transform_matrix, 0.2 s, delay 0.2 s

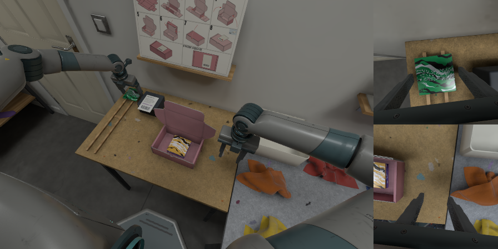R 506 -287 142, 0 0 -100, -6 -100 0, 60. L 775 358 26, 21 1 -98, 6 -100 0, 115. Base. Camera 163 -218 791, 54 19 -82, 34 -94 1
right matrix: 0.998 -0.056 -0.002 0.506 -0.056 -0.998 -0.003 -0.287 -0.002 0.003 -1.000 0.142; gripper: 0.060
left matrix: 0.977 0.062 0.205 0.775 0.060 -0.998 0.014 0.358 0.206 -0.001 -0.979 0.026; gripper: 0.115
base: 0.000 0.000 0.000

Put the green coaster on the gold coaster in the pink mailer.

right matrix: 0.998 -0.056 -0.002 0.506 -0.056 -0.998 -0.003 -0.287 -0.002 0.003 -1.000 0.143
left matrix: 0.977 0.062 0.205 0.776 0.061 -0.998 0.012 0.358 0.205 0.000 -0.979 0.026; gripper: 0.085
